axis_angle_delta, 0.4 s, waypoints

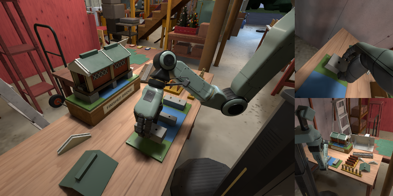R 28 463 91, 0 0 -100, -81 59 0, 44, tips 19 23 148, 30 86 150, 8 86 150, -14 52 67. Base. Camera -336 515 508, 80 -8 -59, -9 -100 2

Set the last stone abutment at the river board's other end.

position: 0.0 -0.1 -2.2; rotation: -0.19 -0.49 0.85 0.4; gripper: 2.9; thumb: 0.3 3.0 -0.8; index: -0.1 -1.6 -0.4; middle: -0.1 -1.4 -0.5; ring: 0.0 0.0 0.0
base: 0.1 0.0 0.0
